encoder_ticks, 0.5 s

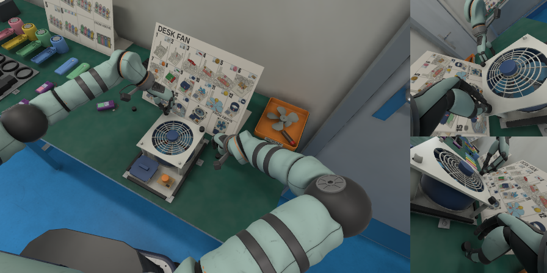R joints 94 75 -115 101 -105 15 -163, 528 -276 40, 0 0 -100, 82 57 1, 30, tips 13 18 104, 18 60 105, 3 60 106. L joints 83 10 -43 40 -122 81 111, 611 -70 113, 1 0 -100, -17 99 0, 0, tips 13 -34 104, 18 -44 105, 3 -39 105. Torso joints 225. Base. Camera 127 -276 738, 54 7 -84, 19 -98 4
3114,2899,734,3202,856,2223,196,30,13,18,104,18,60,105,3,60,106,2994,2165,1560,2502,655,2966,3310,0,13,-34,104,18,-44,105,3,-39,105,225,0,0,2048

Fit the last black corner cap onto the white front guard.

3061,2873,758,3173,786,2210,254,30,12,18,104,18,61,105,3,60,106,2985,2220,1558,2568,649,2987,3362,21,13,-19,105,19,-60,106,3,-56,106,225,0,0,2048
